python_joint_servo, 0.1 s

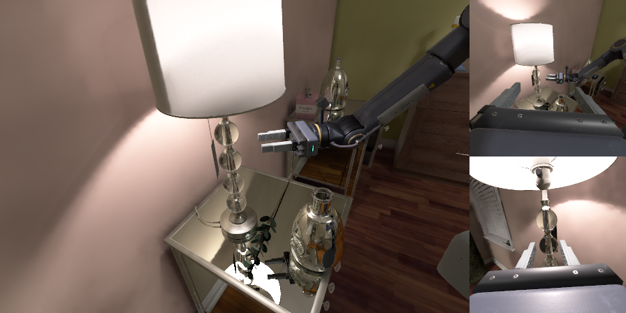R joints 63 49 34 99 100 46 10, 601 -373 298, 94 35 0, 35 -94 0, 48. L joints -16 -2 -8 136 99 45 34, 381 20 490, 48 -87 -11, -88 -47 -11, 110. Torso joints 500. Camera 496 110 579, 31 -78 -54, -95 -30 -10
right.servo_j([1.100, 0.853, 0.599, 1.720, 1.739, 0.809, 0.169])
right.gripper.move(0.048)
left.servo_j([-0.277, -0.033, -0.134, 2.372, 1.735, 0.788, 0.596])
left.gripper.move(0.110)
torso.move(0.500)

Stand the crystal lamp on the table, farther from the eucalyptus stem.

right.servo_j([1.088, 0.869, 0.600, 1.710, 1.760, 0.799, 0.150])
left.servo_j([-0.277, -0.034, -0.134, 2.372, 1.735, 0.789, 0.596])
